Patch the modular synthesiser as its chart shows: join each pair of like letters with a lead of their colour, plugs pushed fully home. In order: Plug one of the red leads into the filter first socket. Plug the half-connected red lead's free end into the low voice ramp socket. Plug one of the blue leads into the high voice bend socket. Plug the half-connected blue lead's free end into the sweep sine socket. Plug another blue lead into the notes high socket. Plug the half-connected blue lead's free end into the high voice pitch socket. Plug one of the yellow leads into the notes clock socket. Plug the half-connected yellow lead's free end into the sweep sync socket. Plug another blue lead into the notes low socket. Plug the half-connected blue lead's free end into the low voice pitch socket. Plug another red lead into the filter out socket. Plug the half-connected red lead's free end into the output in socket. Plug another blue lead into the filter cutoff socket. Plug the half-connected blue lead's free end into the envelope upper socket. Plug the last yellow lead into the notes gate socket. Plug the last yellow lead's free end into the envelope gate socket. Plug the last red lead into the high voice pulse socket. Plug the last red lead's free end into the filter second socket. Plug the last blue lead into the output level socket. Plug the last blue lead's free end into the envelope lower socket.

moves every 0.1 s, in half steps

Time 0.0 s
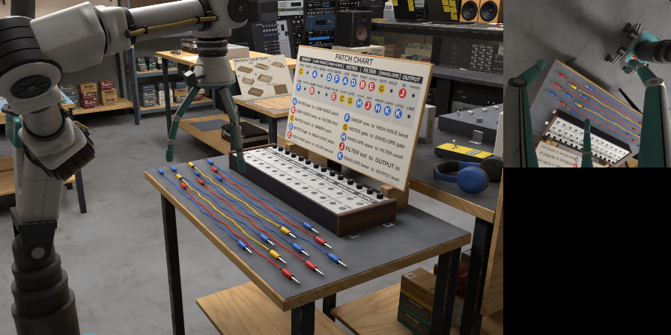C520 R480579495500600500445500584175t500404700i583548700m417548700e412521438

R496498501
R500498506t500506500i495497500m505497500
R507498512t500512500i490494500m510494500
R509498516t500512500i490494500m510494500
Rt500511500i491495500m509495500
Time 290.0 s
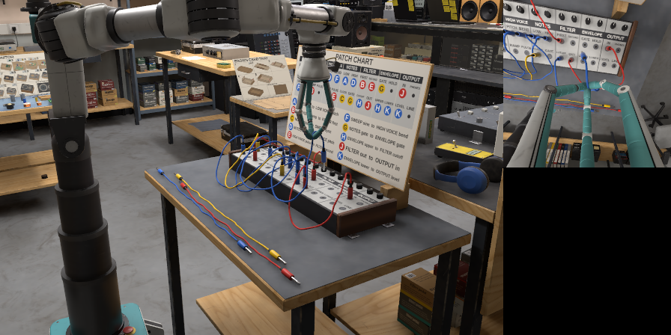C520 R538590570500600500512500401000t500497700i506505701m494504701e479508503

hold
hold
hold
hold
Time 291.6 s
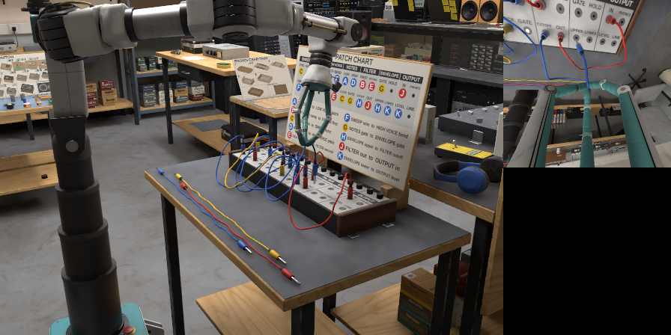C520 R534595569479591465516468407000t500497700i506505701m494504701e488510531

hold
hold
hold
hold
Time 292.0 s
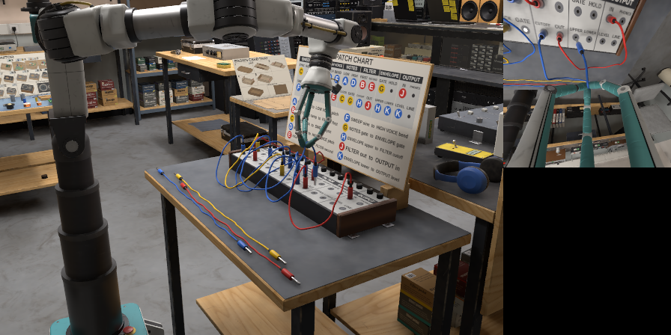C520 R533596569479591464517467407000t500497700i506505701m494504701e488511532

R496498501
hold
hold
hold
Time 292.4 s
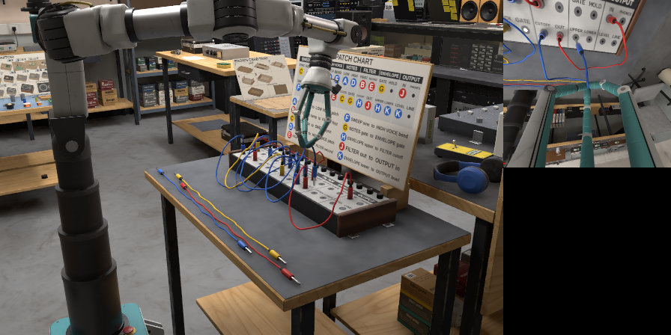C520 R533596569479591464517467407000t500497700i506505701m494504701e488511532

hold
hold
hold
hold
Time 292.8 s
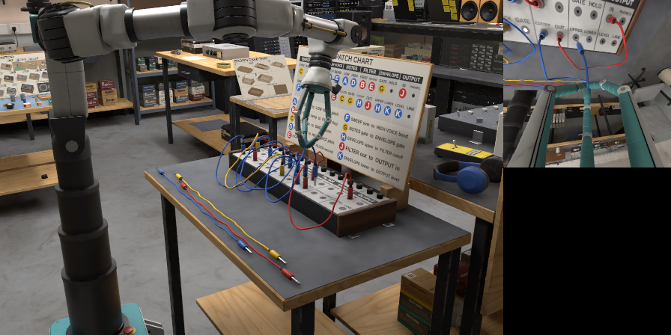C520 R533596569479591464517467407000t500497700i506505701m494504701e488511532

hold
R496502501
R496508500
R494514500
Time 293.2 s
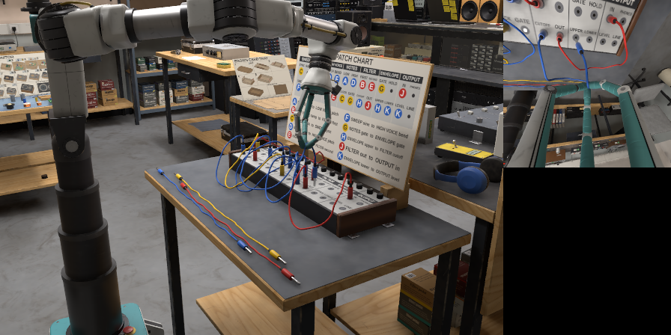C520 R533597569479591464517467407000t500497700i506505701m494504701e488511532

R494514500
R494514500
R496514500
R496514500
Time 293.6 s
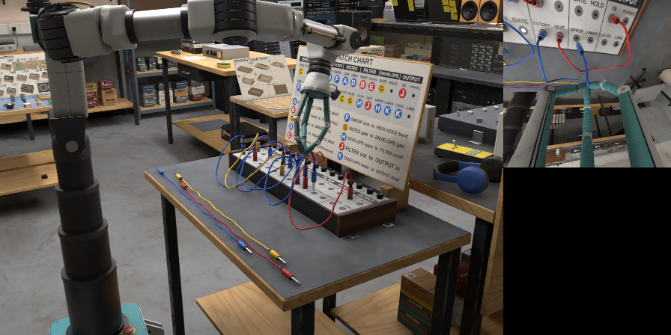C520 R533600569479591464517467407000t500497700i506505701m494504701e488512532

R496514501
R496514501
R497514503
R498512505
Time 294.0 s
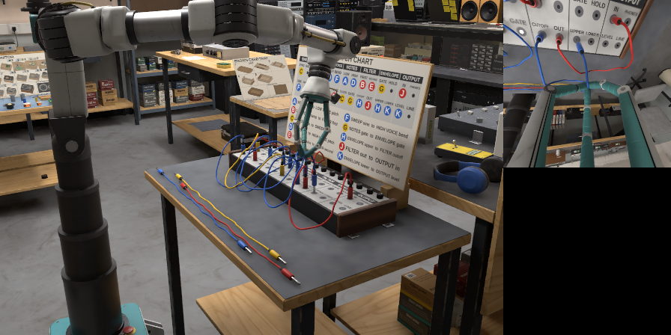C520 R533603569479591464517467407000t500497700i506505701m494504701e488514532

R497508510
R498504512
R497502514
R500502515
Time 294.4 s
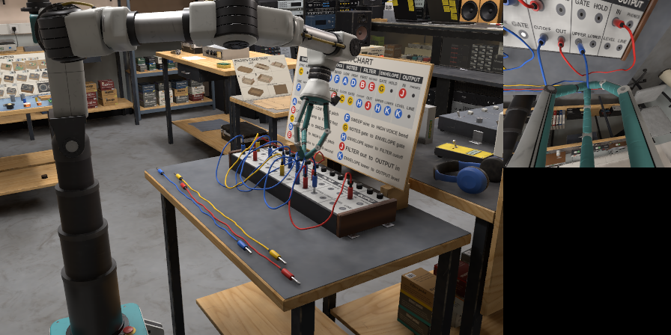C520 R533604570479591464517467407000t500497700i506505701m494504701e489515534

R499502513
R497502510
R496500506
hold
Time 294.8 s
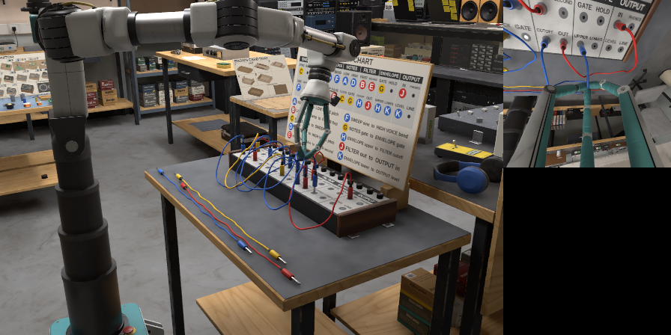C520 R533605572479591464517467407000t500498700i506504701m494504701e489516535

hold
hold
Rt500511495i485490493m516490492
Rt500499498i496496496m504497496
Rt500486499i509504498m491505498
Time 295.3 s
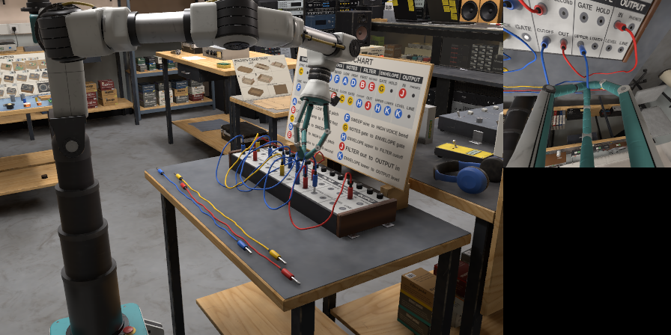C520 R533605572479591464517467407000t500495699i506504700m494503700e489516535

Rt500482500i513507499m487508499
Rt500484501i514508500m486509500
Rt500493500i507504500m493504500
Ri501501500
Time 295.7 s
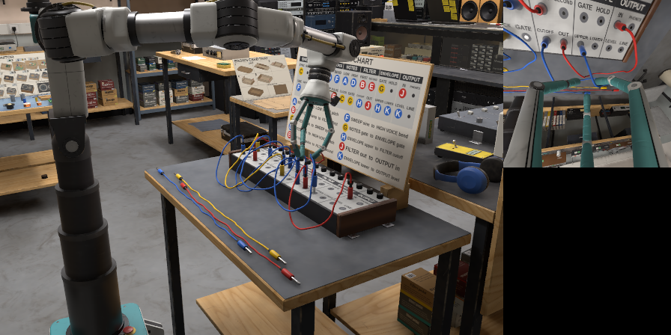C520 R533605572479591464517467407033t500478699i520511699m480511699e489516535

Rm501500500
R501500504504504499500
R511504506511510491500
R516508508518514486500
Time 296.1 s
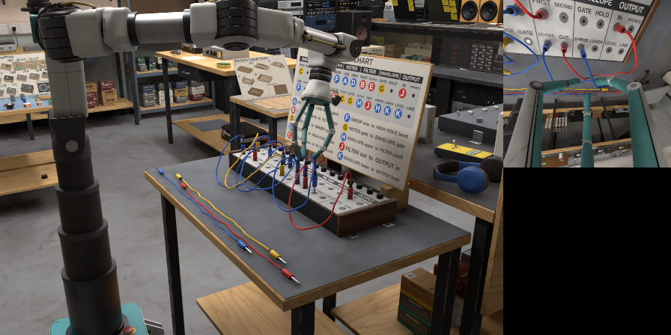C520 R534606572479592466515468406032t500478699i519511699m481511699e489516535

R520514511521516483500e494502459
R518518512523518482500e494502457
R516522513524518479500e493508451
R512524513524518479500e490510444
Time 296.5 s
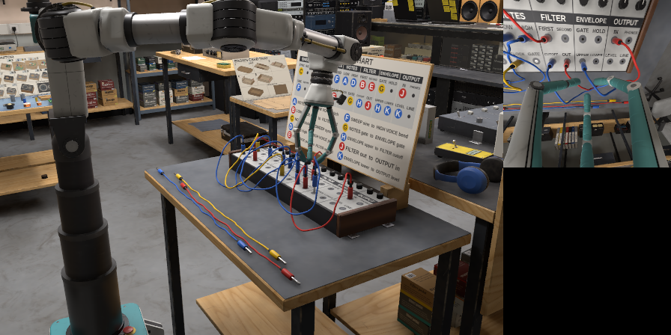C520 R539610576487597481501481402031t500478699i519511699m481511699e488516527

R508528510524518479500
R504530509525518481500
R500532506525518481500
R498528505522514485500t500499500
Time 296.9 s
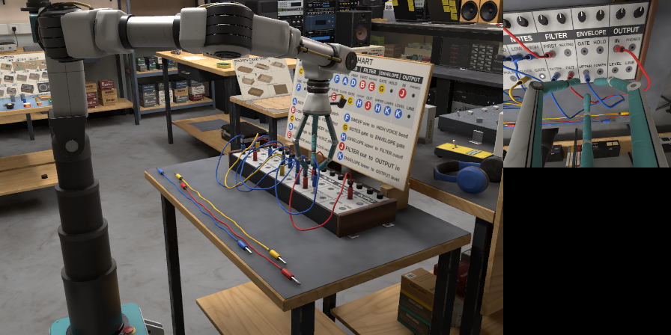C520 R540615578496600494491494401031t500478699i519511699m481511699e486518518

R496522501t500504499i495497499m505497499
R496512501507504495500t500501500i499499500m501499500
Ri499499500m502499500
R497500503t500504499i494496498m506496498
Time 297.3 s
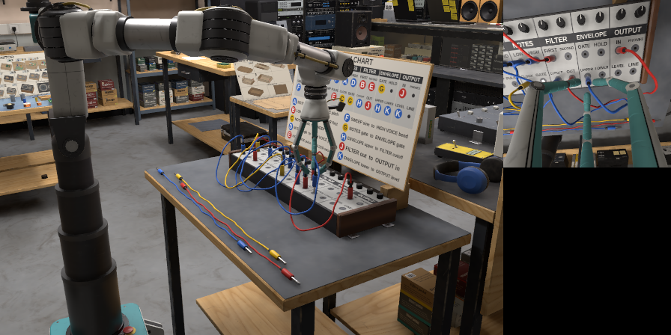C520 R541618578500600500487500401027t500479699i517510699m484510699e484520513

Rt500499500i500500501m500499500
Rt500503499i496498499m504497499
Rt500499501i503502501m497502501
R498496501t500501500i497499499m502499500
R501496497t500499501i500500501m499501501
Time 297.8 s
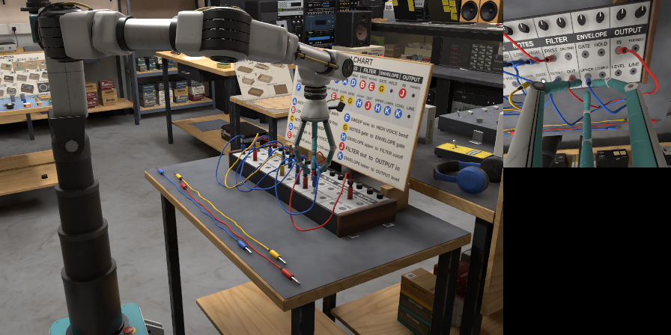C520 R541618578500600500487500401022t500481699i514508698m486508699e484520513

R505496496t500503501i498499501m502499501
Ri498499501m503499501
R502498499t500504500i497498500m504498500
R496498501t500505500i496497500m504498500
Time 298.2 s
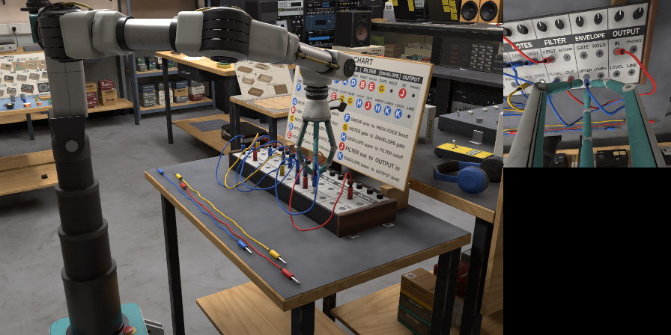C520 R542618577500600500487500401015t500484700i511507699m489507699e484520513

R495500504t500505500i496498500m504497500
R493508503t500505500i496498500m504498500
R494520502t500505500i496498500m504497500
R496530501t500505500i496498500m504498500
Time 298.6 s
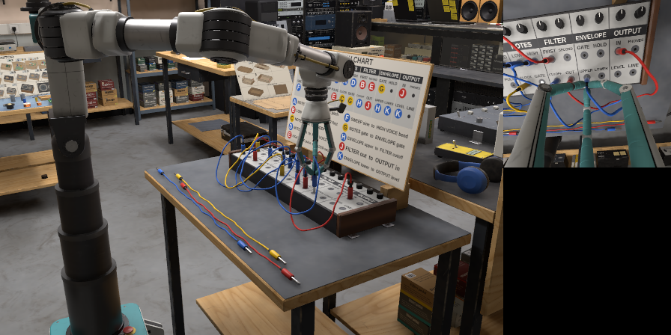C520 R541620578500600500487500401005t500490700i507505700m493504700e484521513

R496534501t500502499i498499499m502499499
R496538500t500505497i493495496m507496496
R497538499t500507497i491493496m509494496
R497534499t500506498m509495497
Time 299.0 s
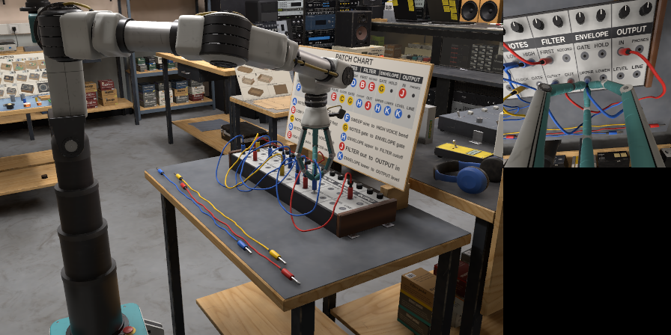C520 R541623578500600501486501401004t500491699i507505698m494504698e485523514

Ri492494497
hold
Rt500507498i490494497m510494497
Rt500509497i489493496m511493496
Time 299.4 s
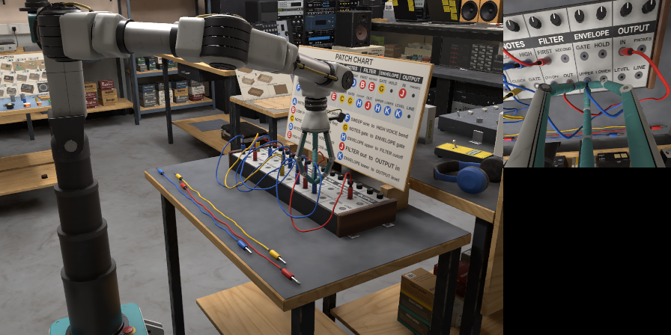C520 R541626578500600500486500401004t500491699i507505698m494504699e485524515

Rt500510497i487492495m512492495
R496510500t500505499i494496498m506496498
R496504500t500499500i500499500m500500501
R497500499i501500500m499500500
R497494499t500498500i502501500m498501500
R496480500t500498500i502501500m498501500
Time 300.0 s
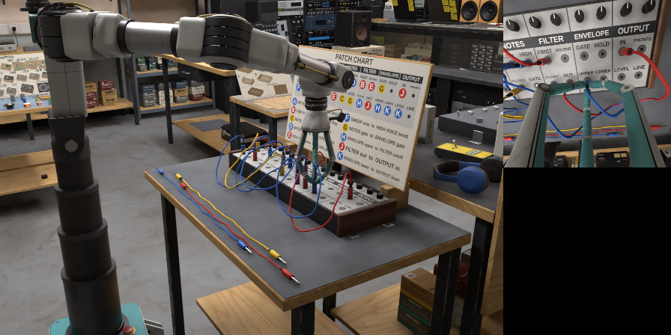C520 R541625578500600500487500401007t500490699i509506699m492505699e485524515

R496462501t500497500i503501500m497502500
R496434501t500492500i506503500m493504500
R494408502i506503500m493504500
R491396506500496500500i505502501m495503501
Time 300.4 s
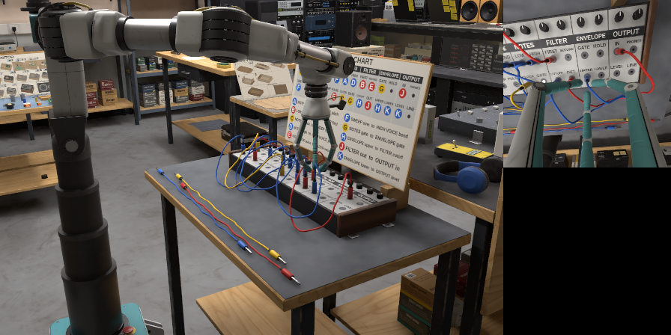C520 R541615578500600500487500401022t500482699i515509699m485509699e484520513

R486398512498488501500e495454493
R482410520498478501500e499462503
R478426526498466501500e500470506
R473444530500458500500e500478504
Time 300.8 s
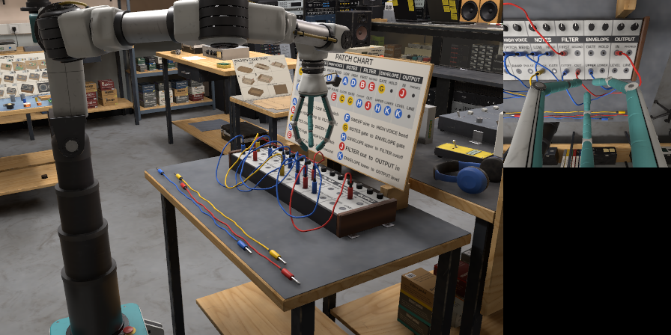C520 R539601581500600500500500400025t500481699i516509700m484509700e484513512

R469456534500452500500
R464466538500452500500t500504501i495498500m505497500
R462472544500450500500
R460478546500452500500t500504500i495497500m505497500
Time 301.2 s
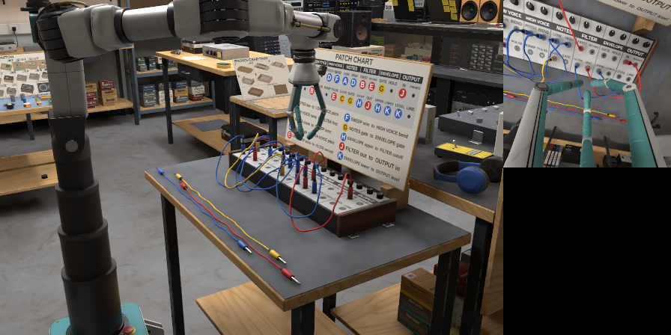C520 R534596586501600500525500403017t500484700i513508700m488507700e484510513

R459486547500452500500t500506500i496497500m505497500
R459492547500452500500t500506500i496497500m505497500
R459500547500450500500t500505500i495497500m505497500
R459506547500450500500t500506500i495497500m505497500
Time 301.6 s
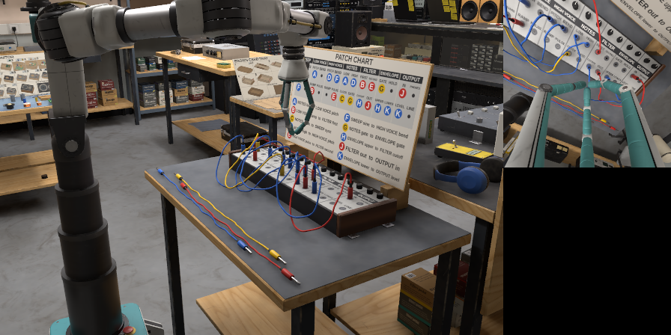C520 R527594595501600500554500416003t500491700i507504700m494504700e485509517

R460512544500450500500t500506500i495497500m504497500
R463520541500452500500t500502500i499500500m501499500
R466530538500452500500t500506498i492496497m508495497
R469542534498454501500e507518523
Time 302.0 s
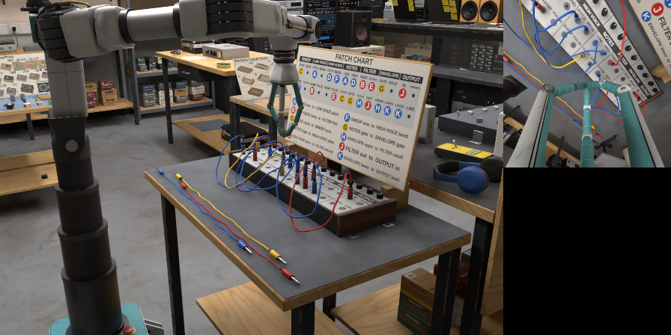C520 R521598602501600500576500435000t500494700i505503700m495503700e486511520

R473556530500460500500m508495497e508522525
R477576524500470500500i493496497
R483600518
R487616512
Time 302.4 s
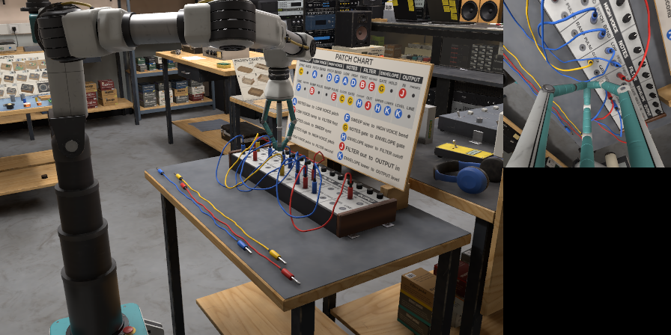C520 R518610605500600500585500447000t500494700i505503700m495503700e487515525

R492620507
R493608505
R494586502
R499556496
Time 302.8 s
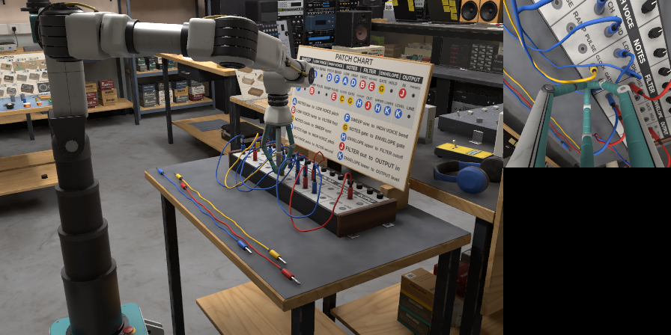C520 R517630606500600500585500448000t500494700i505503700m495503700e488525528

R506528487
R510510477t500507497i491495496m510494496
R512500471t500511496i486492494m515491494
R514498471t500513495i484491493m516490492
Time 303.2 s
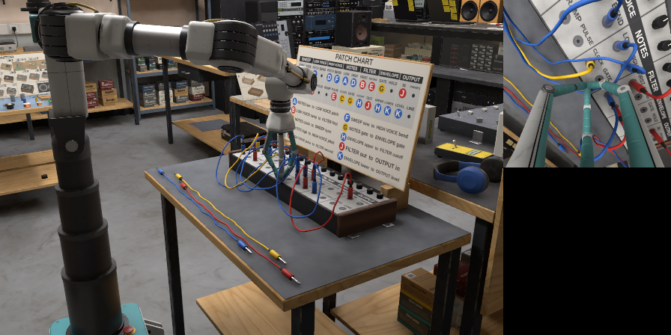C520 R519632603500600500585500448000t500495700i505503700m496503700e488527526

R514498471t500512495
R510498477
R506498487
R500496496
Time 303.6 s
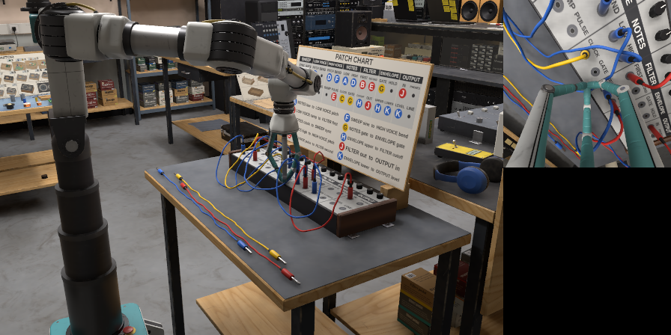C520 R521632599500600500585500448000t500495699i505502700m496502700e487527523

hold
hold
hold
R493480505
R487458510
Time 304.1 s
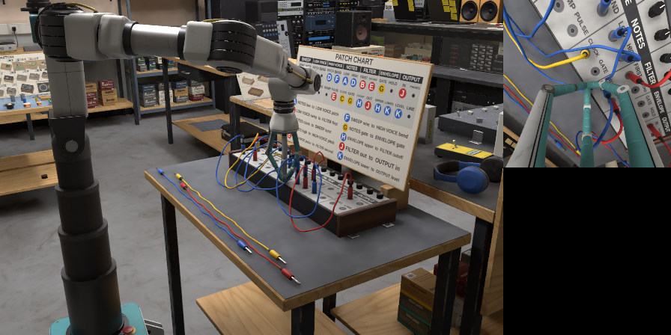C520 R521631599500600500585500448000t500495699i505503700m496502700e487527523

R484426513e500460496
R481400512
R480376508
R473368507
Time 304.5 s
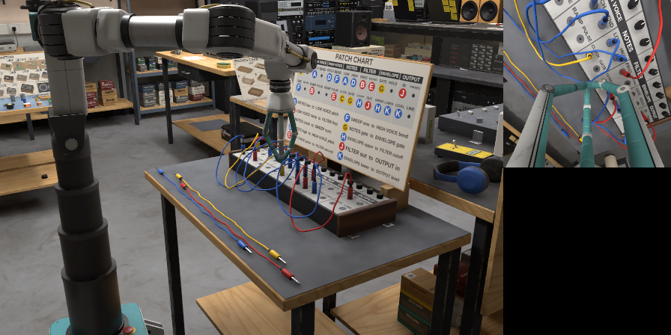C520 R519617600501600500585500448000t500495699i505503700m496502700e487519521

R457368511
R436378517501500502500t500504498i494496497m507496497
R413402531505504507500
R392430542509510511500m506497497e494474490
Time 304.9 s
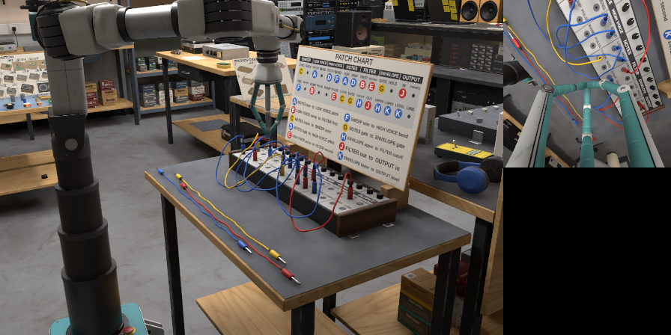C520 R508596604499600502585502447000t500494699i505502700m496503700e485510518

R379458549515516516500t500500499i498499498m502499498e495492487
R373478554519520520500t500492500i506504499m494504499e496506484
R372492556522522523500t500487500i511507500m488507500
R371502559524524523500t500488501i511506501
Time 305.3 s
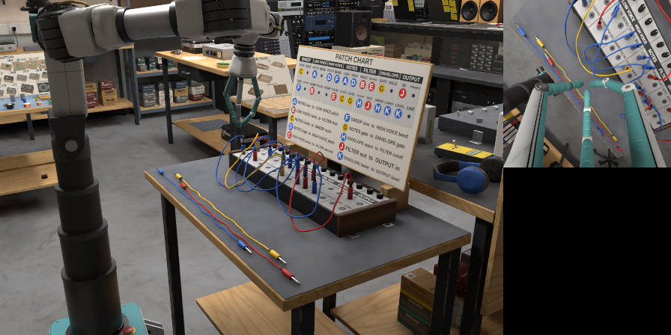C520 R489592612491599512578514440012t500486699i510506699m490506699e485509517

R373512560524524523500
R374518562525524524500t500499500i502501500
R377526563525522524500e502542495
R379534564525522524500
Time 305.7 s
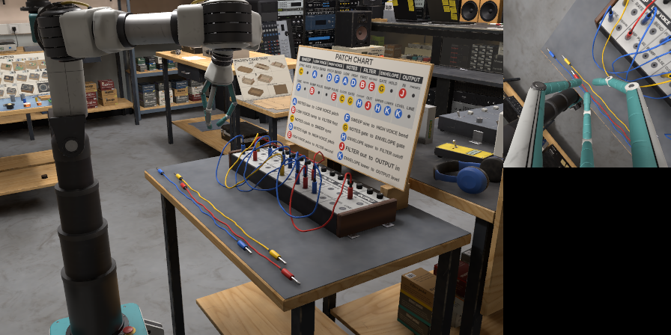C520 R465595625480594529565535432026t500481699i517509699m483510700e485515516

R382546567524524523500
R389558566524524523500
R399574565526524522500
R409588563526524522500e499584513
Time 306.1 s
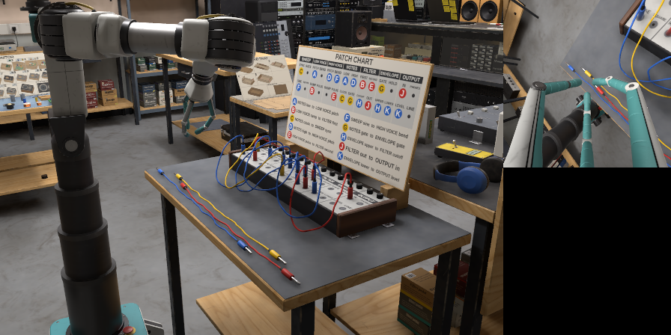C520 R447606637474586545550552430026t500481699i517509699m483510700e486524520

R425604554527524524500e490598508
R439618546524522523500e484606504
R457628532520518518500e478608498
R470626523515514511500e476600499
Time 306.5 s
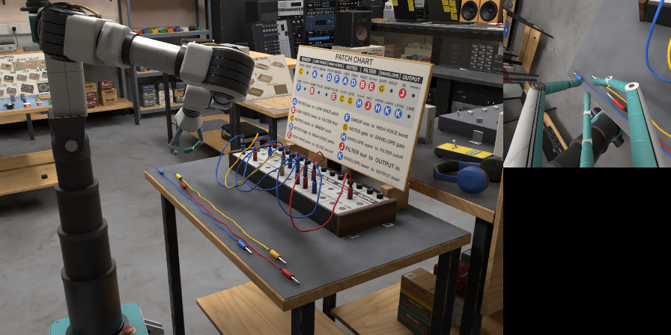C520 R438625645470576558534566433026t500481699i517509699m483510700e485541523

R482612514e478580505
R489590509505504502500e482560503
R493556505
hold
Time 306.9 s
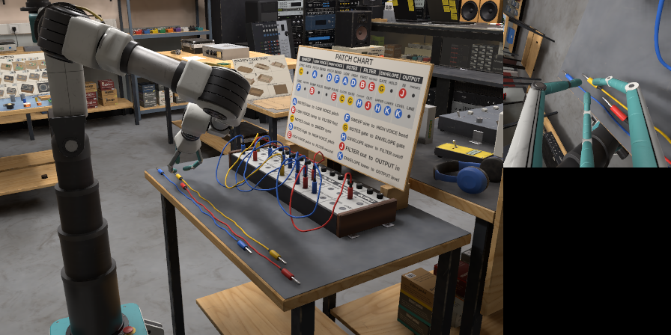C520 R436639647470573561531568434026t500481699i517509699m483510700e482552524

hold
hold
hold
R496518510500496500500
R492536518500492500500
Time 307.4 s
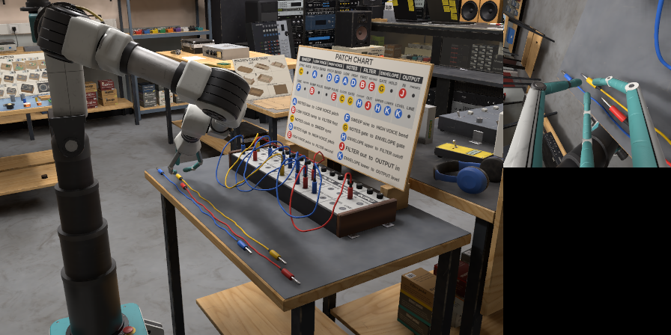C520 R436640647470573561532568434026t500481699i517509699m483510700e481553524

R491550521500492500500
R493548516500494500500
R495534509
R497516503499498498500
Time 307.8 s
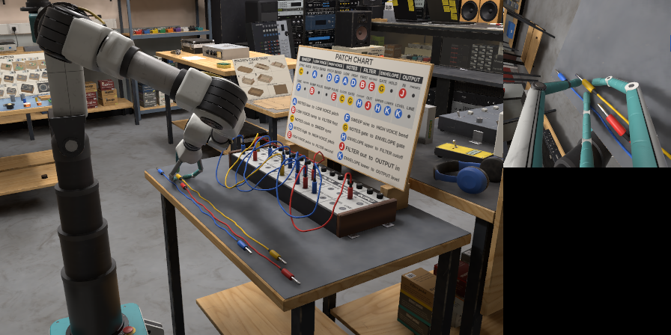C520 R435647650467573560534569436024t500481699i516507699m484507699e480559528

hold
R496506501t500502500i499502501m502502501
Rt500504500i497501501m504501501
Rt500504500m505502501
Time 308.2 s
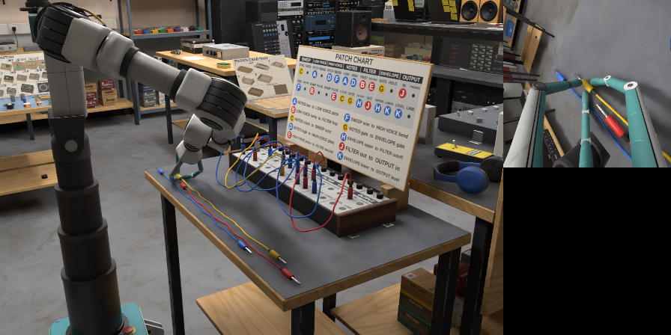C520 R436648650467573560535568436021t500482699i515505698m484505699e480559528

Rt500504500i497502501m505501501
Rt500504500i497501501m505501500
Rt500499500i496501501m501503500
Rt500503499i496501500m505501499
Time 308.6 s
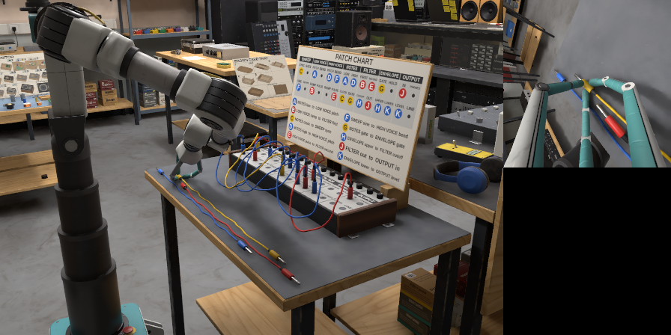C520 R435648650467573560535568436014t500486700i512504699m488503699e480559528

Rt500504498i496501498m506500498
Ri497502499
Ri496501499
Rm505500499
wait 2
R496500500t500505499i493499498m508498498
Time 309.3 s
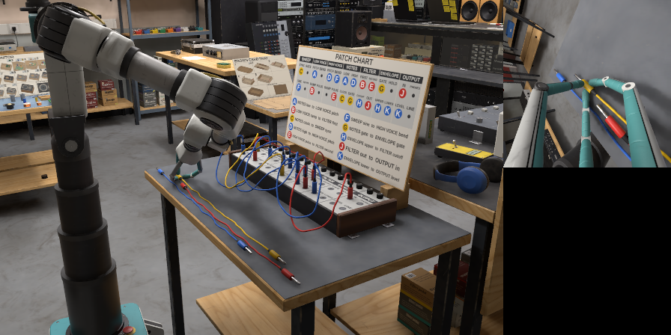C520 R435648650467573560535568436012t500487699i512504698m489503699e480559528

R496496500i492499498
R497490499
R499482498
R505466496i491497497m509497497
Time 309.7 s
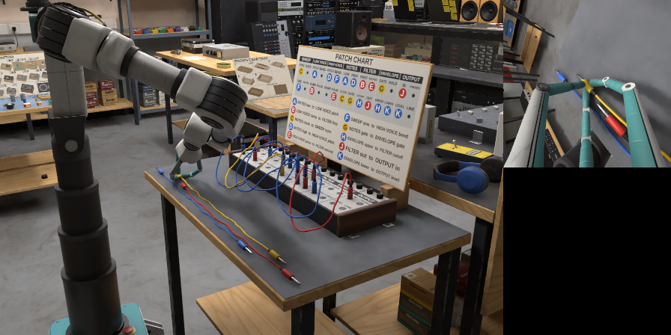C520 R435647650467573560535568436010t500489698i512505698m489503699e480559528

R513448490
R526422483496498495500
R533402476489494489500t500501500e526414483
R539392473481488480500m510497497
